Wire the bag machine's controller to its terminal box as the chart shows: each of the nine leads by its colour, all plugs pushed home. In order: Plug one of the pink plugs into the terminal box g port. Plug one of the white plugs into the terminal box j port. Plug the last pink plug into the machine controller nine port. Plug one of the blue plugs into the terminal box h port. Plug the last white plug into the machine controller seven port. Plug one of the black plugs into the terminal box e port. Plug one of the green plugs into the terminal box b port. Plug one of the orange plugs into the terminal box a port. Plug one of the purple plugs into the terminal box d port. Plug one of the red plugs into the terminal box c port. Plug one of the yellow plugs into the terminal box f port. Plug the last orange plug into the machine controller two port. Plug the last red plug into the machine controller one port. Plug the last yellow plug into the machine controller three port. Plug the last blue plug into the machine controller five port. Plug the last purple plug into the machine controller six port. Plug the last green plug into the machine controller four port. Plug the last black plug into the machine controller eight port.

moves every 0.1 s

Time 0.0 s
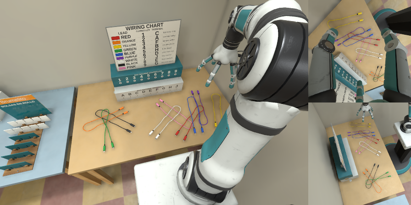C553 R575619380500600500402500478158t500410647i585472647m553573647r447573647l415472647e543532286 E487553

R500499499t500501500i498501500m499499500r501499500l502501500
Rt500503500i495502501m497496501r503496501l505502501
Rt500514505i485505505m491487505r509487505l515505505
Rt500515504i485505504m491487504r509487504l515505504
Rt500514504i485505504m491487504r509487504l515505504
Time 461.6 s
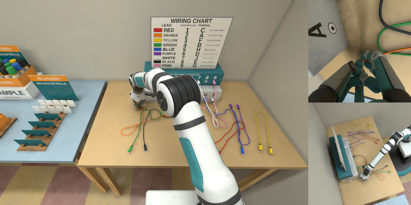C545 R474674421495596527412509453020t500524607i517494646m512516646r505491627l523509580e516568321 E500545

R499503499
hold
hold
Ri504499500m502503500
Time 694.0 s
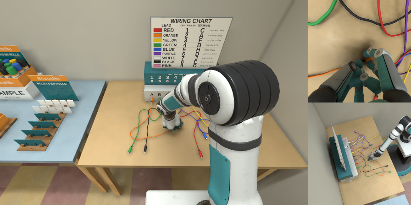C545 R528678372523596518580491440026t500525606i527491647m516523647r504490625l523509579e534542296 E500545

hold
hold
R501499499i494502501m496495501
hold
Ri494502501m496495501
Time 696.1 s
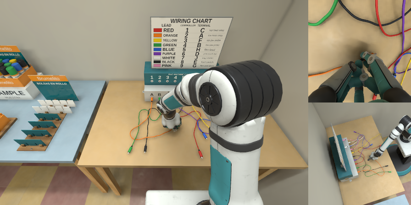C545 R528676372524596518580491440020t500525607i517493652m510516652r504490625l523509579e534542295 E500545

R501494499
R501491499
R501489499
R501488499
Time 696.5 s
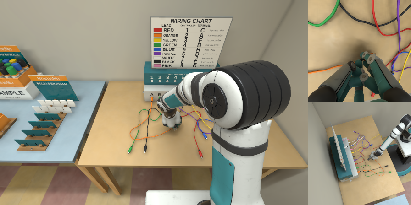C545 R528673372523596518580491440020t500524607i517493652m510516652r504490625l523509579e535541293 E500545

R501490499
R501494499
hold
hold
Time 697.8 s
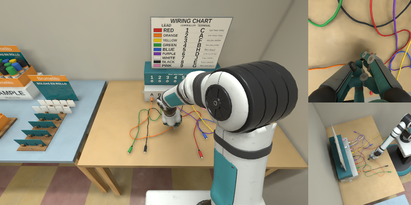C545 R528670373523596518582491443020t500525607i517493652m510516652r504490625l523509579e536540291 E500545

R490486509499484501500
R489484512500482501500
R489483514500482501500
R488484515499483501500
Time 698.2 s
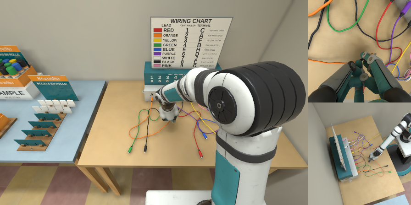C545 R522664378517596523594492466020t500524608i517493652m510516652r505490625l523509579e536539289 E500545

R487483519499484501500
R486483521500485500500
R486484522500487500500
R486484522500488501500
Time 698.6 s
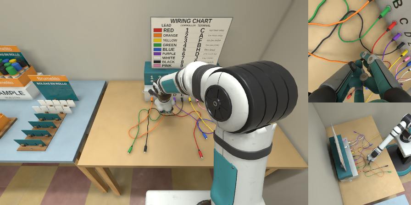C545 R516657388511596525599491488020t500525606i517493652m510516652r504490625l523509579e535540291 E500545

R486483523500488501500
R487483524500487500500
R487484525500488500500
R489485526500489501500
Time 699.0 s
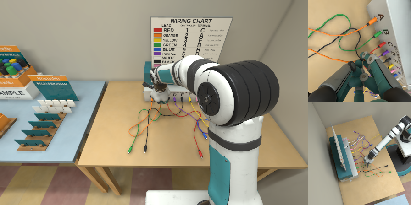C545 R509650399506596526599492507020t500524608i517493652m510516652r505490625l523509579e534543296 E500545

R494487529500490501500
R499489533500492500500
R503492534499493500500
R505493535499494500500
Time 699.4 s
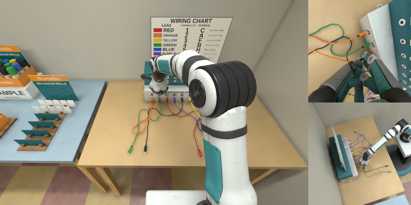C545 R508646413502597525598492521020t500525606i517493652m509516652r504490625l523509579e532548306 E500545

R505494535500495500500
R505495533500496501500
R504497526500497501500
R502499518
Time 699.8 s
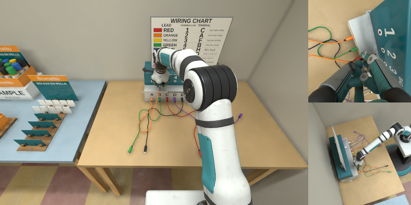C545 R509644426500597524596493526020t500525607i517493652m509516652r505490625l523509579e532556316 E500545

R501499508
R501499502501500500500
R501498499
hold
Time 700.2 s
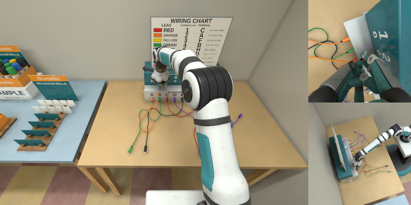C545 R509644430500597524596493527020t500524607i517493652m509516652r505490625l523509579e532558318 E500545

hold
hold
hold
R501498503498500500500
R501497507496500500500
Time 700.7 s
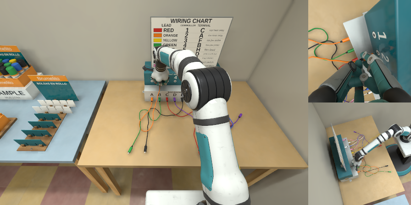C545 R509644431500597522596493527020t500525607i517493652m509516652r505490625l523509579e532559319 E500545

R501498505496500500500
hold
hold
hold
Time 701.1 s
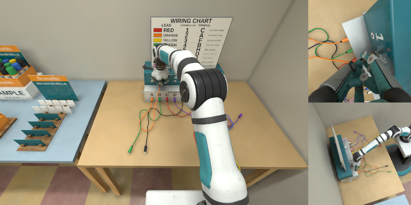C545 R509644431500598520596494527020t500525606i517493652m509516652r504490625l523509579e531562321 E500545

hold
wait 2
R501499501
R501499502
R501499502
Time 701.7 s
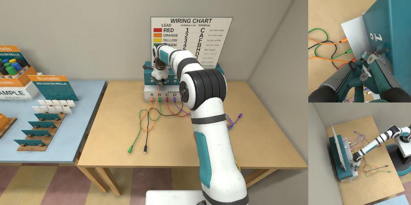C545 R509644432500598520596494527020t500524608i517492652m509516652r505490625l523509579e531562322 E500545

hold
hold
hold
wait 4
R501498500
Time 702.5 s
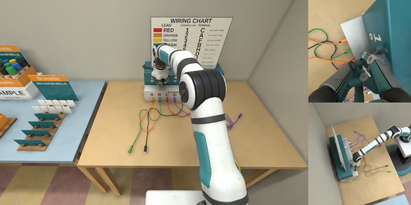C545 R509644433500598520596494527019t500525607i516492652m508515651r505490625l523509579e531563322 E500545

R502497501
hold
R502498501
hold
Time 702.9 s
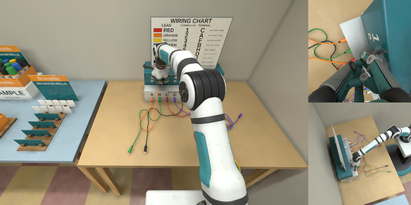C545 R510643433500598520596494527019t500525606i514492651m507515651r504490625l523509579e531563323 E500545

R501499501
hold
hold
hold
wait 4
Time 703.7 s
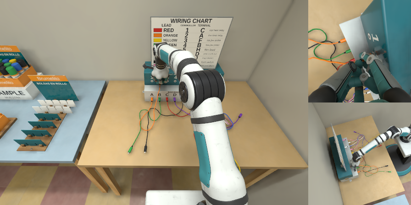C545 R510643433500598520596494527018t500525606i514492651m506515651r504490626l523509579e531564323 E500545

R501498501
R501498502
R501499502
R501499502
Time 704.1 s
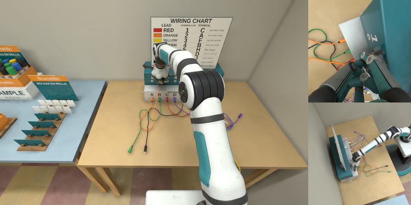C545 R510643434500598519596494527018t500525606i513491651m505514651r504491626l523509579e531564324 E500545

R501498502
hold
R501499501
hold
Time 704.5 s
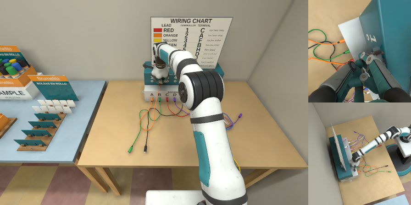C545 R509643435500598519596494527018t500525607i512491650m505514650r505490625l523509579e531565324 E500545

hold
hold
hold
hold
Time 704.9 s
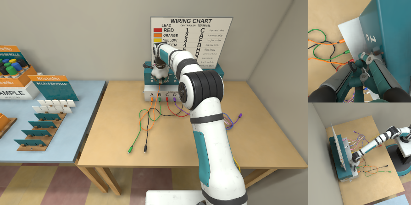C545 R509643435500598520596494527018t500525606i512491650m505514650r504491626l523509579e531565324 E500545

R501499500502500500500
R501500501503500500500
R501500499503500500500
R501499499503500500500
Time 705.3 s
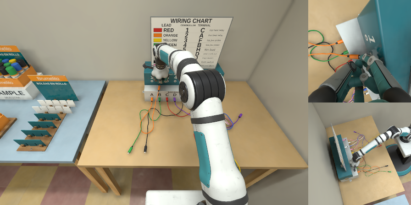C545 R510643435501597523596493527017t500525607i513497650m509510650r504490626l523509579e531563323 E500545

R501499499503500500500
R501500500503500500500t500503493
R501500499503500500500t500503493
R501499499503500500500
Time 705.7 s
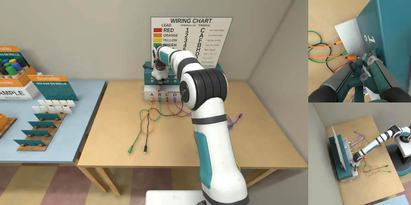C545 R509644435501596527596492527016t500524606i513497650m509510650r505491626l523509579e531561321 E500545

hold
Rt500504494
hold
hold
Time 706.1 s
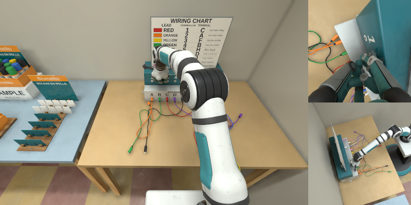C545 R509644435501596528596491527017t500525606i513497650m509510650r504490626l523509579e531561321 E500545

hold
Rt500503493
Rt500503493
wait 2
R501498486t500504494
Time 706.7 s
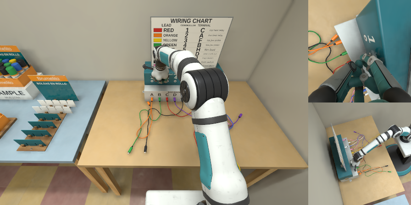C545 R509644435501596528596491527017t500524606i513497650m509510650r505490625l523509579e531561321 E500545

R501498472
R499497461
R497500456
R493506455499499500500t500503493
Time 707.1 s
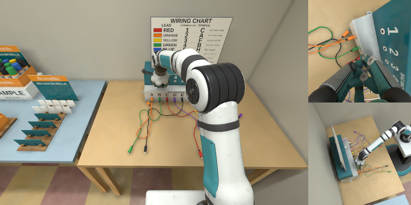C545 R509644421501596529596491527017t500525606i513497650m509510650r504491626l523509579e533550309 E500545

R490511457t500503493
R487515460498499500500
R486518462
R486524466498500500500t500504494
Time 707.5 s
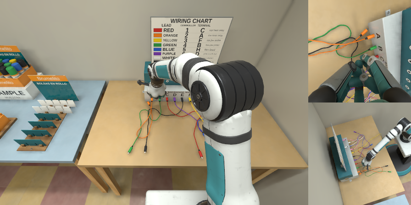C545 R503650403501596527596492528017t500524606i513497650m509510650r505490625l523509579e532545299 E500545

R488528472498500500500
R491528481498499501500
R495523489
R498512495499500500500t500503493
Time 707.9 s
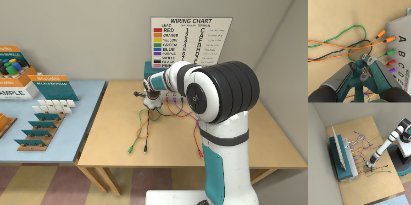C545 R498662394500597525595493529017t500525606i513497650m509510650r504491626l523509579e530545299 E500545

R500503497t500503493
hold
hold
Rt500504494
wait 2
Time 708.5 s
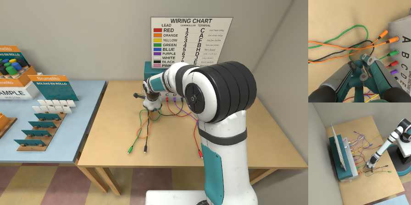C545 R498663394500597524595492529017t500524607i513497650m509510650r505490625l523509579e529545300 E500545

Ri506497501m503506501
Rt500503493
Rt500503493i506497501m503506501
Ri506497500m503506500
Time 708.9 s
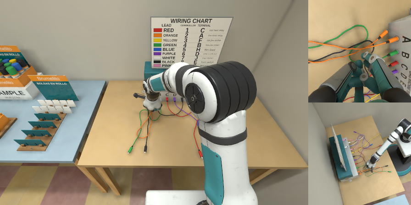C545 R498663394500597524595492529021t500524606i518495651m512515651r505491626l523509579e529545300 E500545

Ri506497500m503506500
Rt500504494i506497500m503506500
Rt500504494i505498500m503505499
Ri503499499m501502499
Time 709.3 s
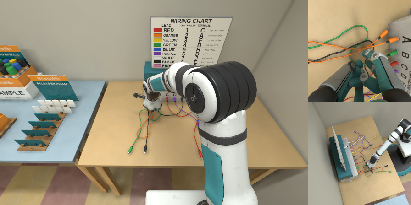C545 R498663394500597524595492529025t500525607i524492651m515521650r505490625l523509579e529545300 E500545

Ri500500498m500500498
Ri499501498m498497497
Ri497501497
hold
R502500499
R504507498499498500500
R505515497498496500500
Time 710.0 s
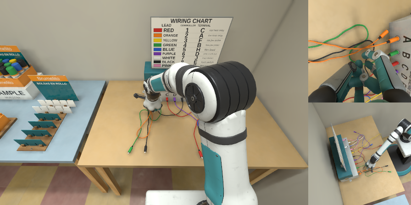C545 R499665394500597524595493530023t500525607i521493647m513519647r505490625l523509579e529546301 E500545

R506519497498495500500
R505519497498496500500
R503517498
R500513500500499501500
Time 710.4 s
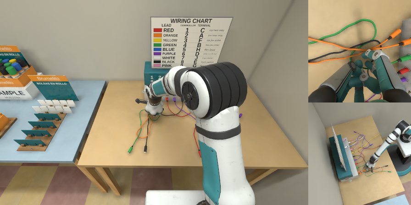C545 R500673393499598521593493535023t500524608i521493647m513519647r505490625l523509579e529549305 E500545

R498508500
R497503499
R495500499
R495500499
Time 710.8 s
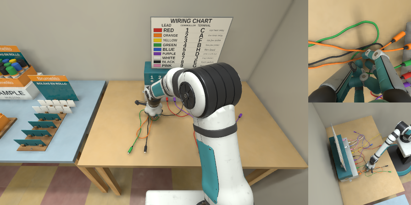C545 R498676393498598521593494536023t500525606i521493647m513519647r505490625l523509579e528550306 E500545

R497501499
R500502499
R501502499
R501502499
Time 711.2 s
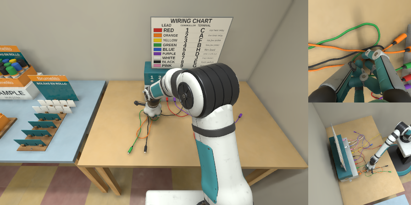C545 R498677393498598521593494536023t500525608i521493647m513519647r505490625l523509579e527550307 E500545

hold
hold
hold
hold
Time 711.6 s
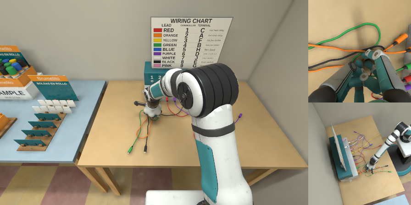C545 R498678393498598521593494536023t500525606i522493647m513519647r505490625l523509579e527550307 E500545

Ri494502500m496495500
hold
Ri494502500m496495500
Ri494502500m496494499
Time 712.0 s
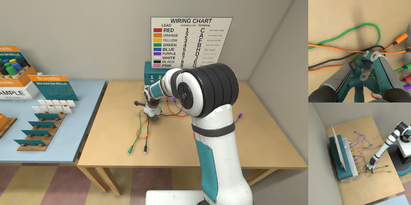C545 R498677393498598521593494536020t500525607i517495647m510515647r505490625l523509579e527550307 E500545

Ri494502500m497494500
Ri494502499m497494499
R501500499i494502499m497494499
Ri493503499m497494499
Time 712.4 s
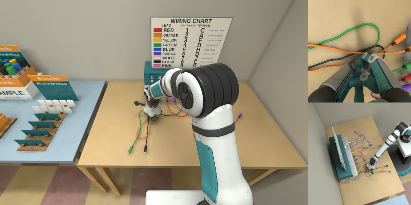C545 R498677393498598521593494536016t500525606i512495648m507511648r504491626l523509579e527550307 E500545

Rt500503493i495503499m498493499
Rt500503493i493504498
Ri491506495m498491497
Rt500503494i494504497m498488495
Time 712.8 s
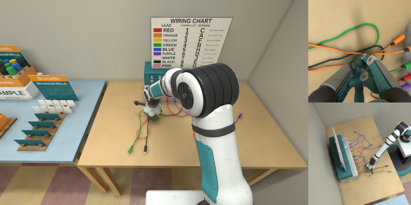C545 R498677393498598521593494536015t500524606i510495648m505510649r505490626l523509579e527550307 E500545

Ri494505496m497486493
R501501498t500504494i497504497m499486493
R501500498i497507496m501487494
R501499498t500503493i498510496m503489495
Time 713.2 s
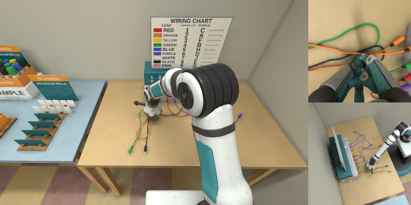C545 R498677393498598521593494536012t500525605i508493647m504506647r504491626l523509579e527550307 E500545

R501498499i497512496m505491496
R501495499t500503493i498507498m505493497
R501492498i498505499m501497499
R503491494501500500500t500504494i498504499m500498499
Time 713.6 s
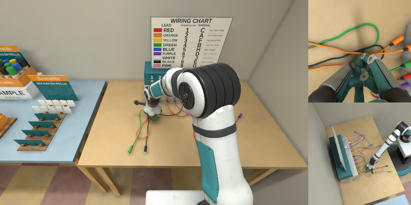C545 R498675393498598521593494536014t500524606i510494647m506508647r505490625l523509579e527549306 E500545

R504489489502500500500t500504494i498503499m499498499
R505488485502500500500m499498499
R505489483502500500500t500503493
R504491484
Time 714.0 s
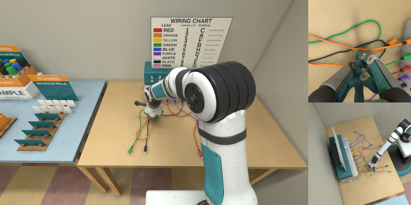C545 R499671387498597524593493536014t500525605i509494648m505509648r505491626l523509579e530545299 E500545

R502494487
R501496492t500503494
Rt500504494
Rt500504494
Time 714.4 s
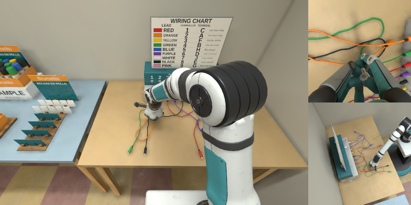C545 R500670384498597524593493535014t500524606i509494648m505509648r505490625l523509579e530543296 E500545

hold
Rt500503493
hold
hold
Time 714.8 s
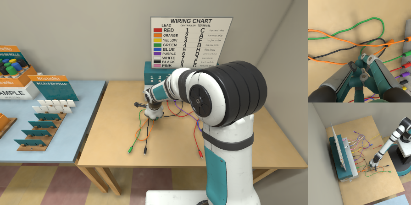C545 R500670384498597524593493536014t500524605i509494648m505509648r505491626l523509579e530543296 E500545

R502497495501501500500t500503494
R503493489t500504494
R504491484500502500500t500504494
R504491482
